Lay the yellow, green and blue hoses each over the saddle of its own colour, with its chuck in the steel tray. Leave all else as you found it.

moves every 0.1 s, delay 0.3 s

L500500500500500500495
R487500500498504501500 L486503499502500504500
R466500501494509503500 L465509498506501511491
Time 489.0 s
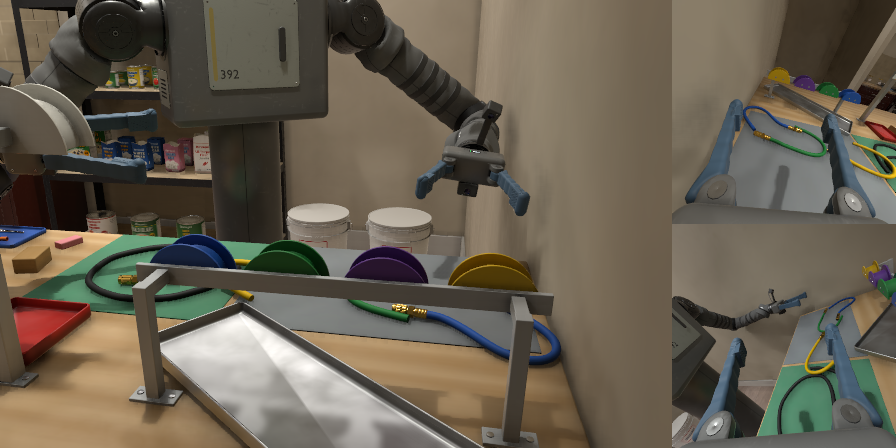C519 R437537438598507518515533407124e338562496 L547556435478507403403488521124e581551580

R447499502491515505500 L445513498510502517500
R437499502489517507500 L435515497513503520486
R435499502489518507500 L432516497515503519500e473532476
R434499501489518507500 L431515496516503518496
R434498501489518507500 L432513496517504516500
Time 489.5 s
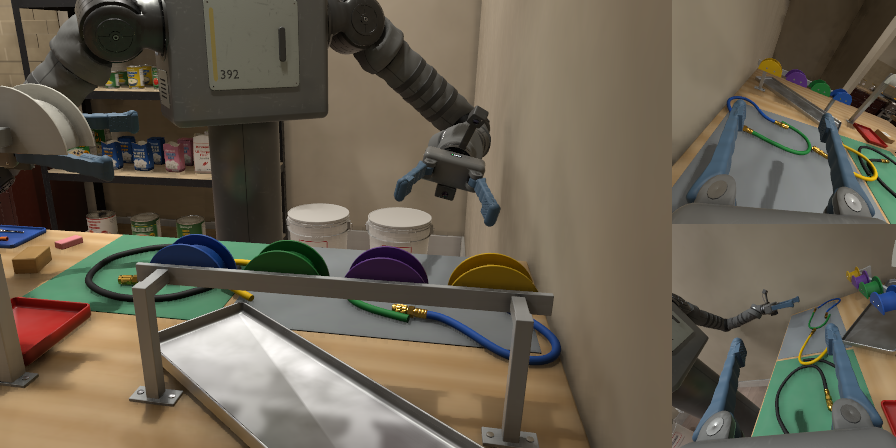C519 R426537438599511506503527404124e335561504 L536559435475511404406474521111e578555578

R434498502489518507500 L433512496519504515495
R433498502489518507500 L436510497520505513500e476519457
R433499502489518507500 L438508497522505510495e477516452
R446499501491514505500 L443507498523506507500e480509446
R468499500494508503500 L447505498523506505496
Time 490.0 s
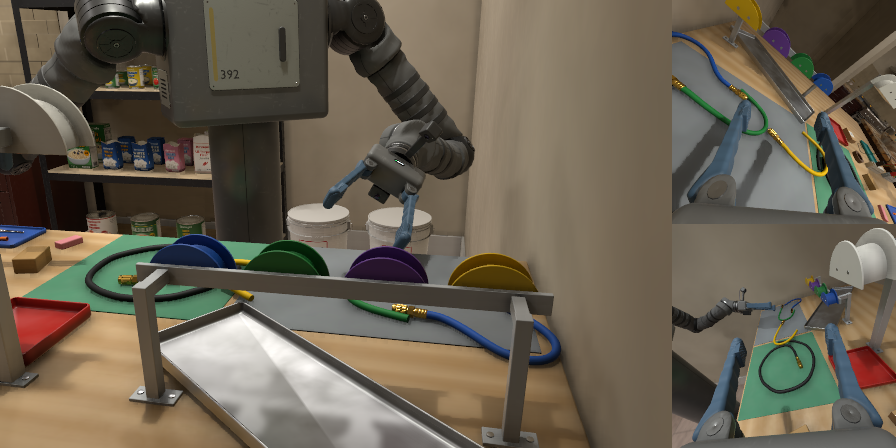C519 R398537439595520478475510404124e333557528 L507565433466526410417447516101e567568566

L453503498524506502500
R498500500 L459501498524505500495
L465499499524505497500
L469498500524505495495
L475497501524504493500
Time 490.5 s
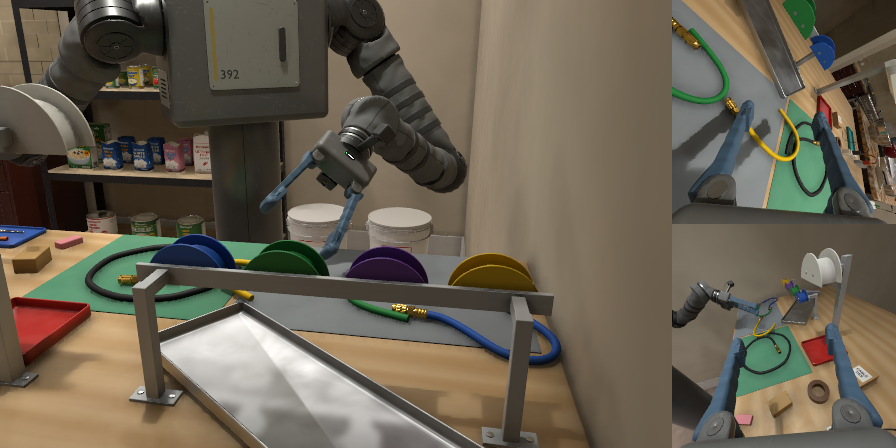C519 R382536439589523461461499408124e335555540 L483567432456552427423436501087e557571538

L479496501524503492496
L484495502523501491500
L487494503523500490495
L491494504522498488500e490451447
L495494505521495487495e489449451
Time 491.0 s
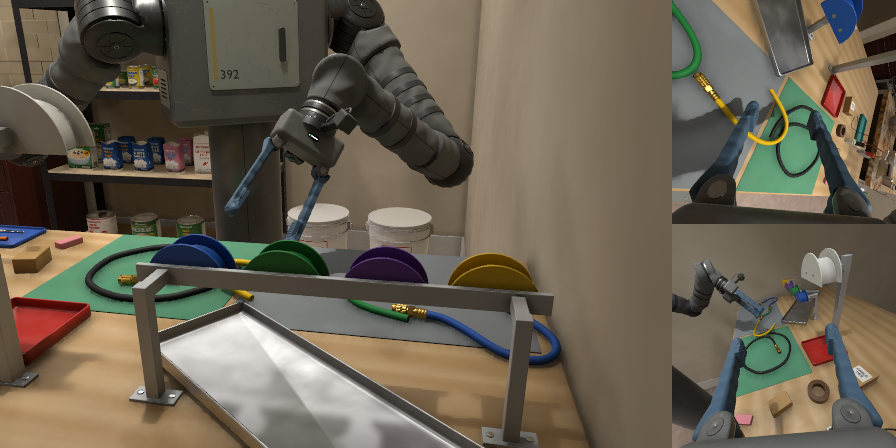C519 R382536439589523461461499408124e335555540 L472566432458575449418444486078e554561516

L498495507518492486500
L501495508516489486496
L502497509514486486500
L504499509512484487495
L503501509509482488500
